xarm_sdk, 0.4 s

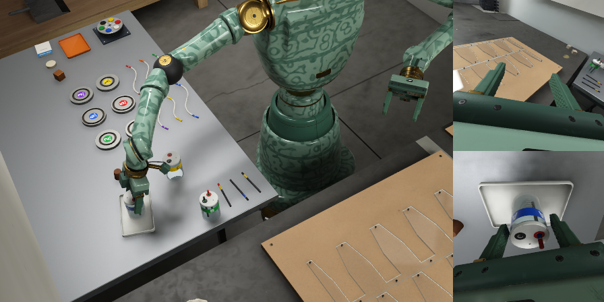R 354 -790 68, 1 -27 -96, 100 -2 2, 70. L 551 9 204, 64 -74 -20, -75 -66 1, 76. Camera 1481 -888 1468, -62 23 -75, 43 90 -8
right.set_servo_cartesian([353.7, -789.9, 68.3, 179.0, 15.9, 88.4])
right.set_gripper_position(544)
left.set_servo_cartesian([550.6, 9.4, 204.2, 177.5, -78.2, -46.3])
left.set_gripper_position(588)

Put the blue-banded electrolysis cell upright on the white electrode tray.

right.set_servo_cartesian([353.3, -788.8, 72.5, 179.0, 15.8, 88.5])
right.set_gripper_position(591)
left.set_servo_cartesian([551.0, 9.0, 203.8, 177.7, -78.2, -46.5])
